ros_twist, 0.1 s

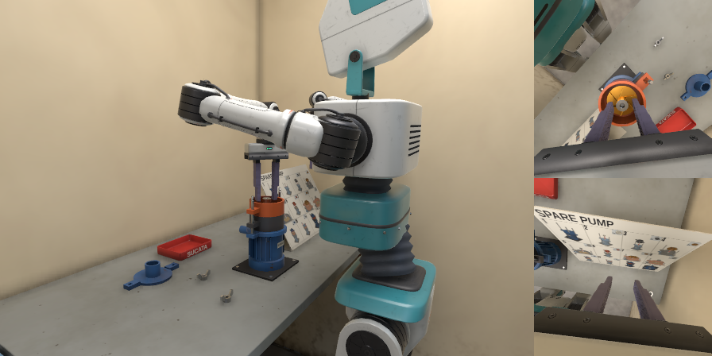R 352 -385 289, 0 0 -100, 0 -100 0, 50. L 353 -5 230, 0 0 -100, 61 79 0, 44. Base. Camera -190 880 457, 51 -84 -16, -85 -52 1

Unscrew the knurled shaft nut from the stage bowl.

right_twist: {linear: {x: 0.000, y: 0.000, z: 0.000}, angular: {x: 0.00, y: 0.00, z: 0.00}}
right_gripper: {position: 0.050}
left_twist: {linear: {x: 0.000, y: -0.002, z: -0.009}, angular: {x: 0.00, y: 0.00, z: 0.00}}
left_gripper: {position: 0.004}
cmd_vel: {linear: {x: 0.000, y: 0.000}, angular: {z: 0.00}}
